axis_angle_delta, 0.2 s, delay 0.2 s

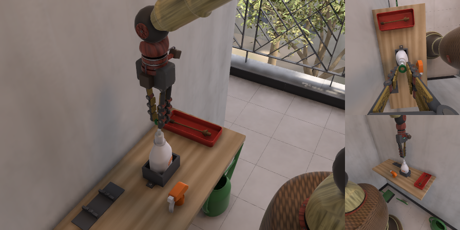R 509 -192 1101, 0 0 -100, -91 42 0, 24. Base. Camera 316 489 1715, 17 -74 -65, -98 -20 -2

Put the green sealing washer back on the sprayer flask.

position: 0.1 0.0 -0.8; rotation: 0.16 0.97 0.19 0.1; gripper: 2.2
base: 0.0 0.0 0.0
